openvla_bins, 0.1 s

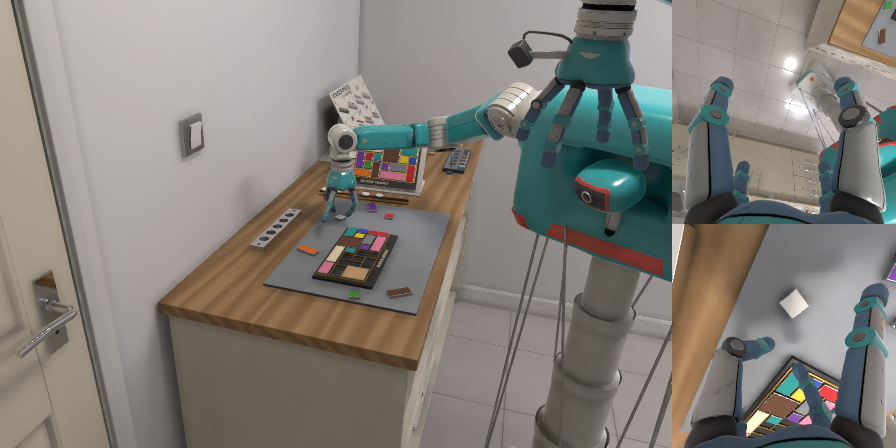R 14 -38 1559, -2 90 43, 86 23 -46, 31, tips 0 -23 123, 92 0 112, 0 22 123, -92 0 112. L 295 -95 662, -2 90 43, -69 -32 65, 126, tips 0 73 123, 73 0 123, 0 -73 123, -73 0 123. Base. Camera 695, 2 -90 -43

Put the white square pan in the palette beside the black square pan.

128 125 138 128 132 130 63 128 128 128 128 128 128 128 128 128 128 128 128 128 128 128 128 128 128 255 128 128 128 128 128 128 128 128 128 128 128 128 128 128 128
